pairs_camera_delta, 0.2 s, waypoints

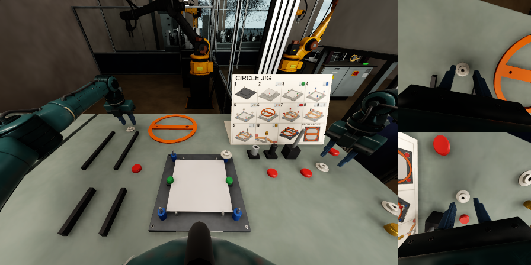R 466 88 462, 0 79 61, 49 53 -69, 41. L -352 -52 666, 0 64 76, 100 1 -1, 41. Base. Head 0 38. Camera 1264, 0 -79 -61

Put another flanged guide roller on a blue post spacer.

R: position x=+0 y=+12 z=+9 rotation rx=+0.2 ry=+0.1 rz=-0.2 | L: position x=+0 y=+0 z=+0 | base forward=+0 left=+0 turn_left=+0.0
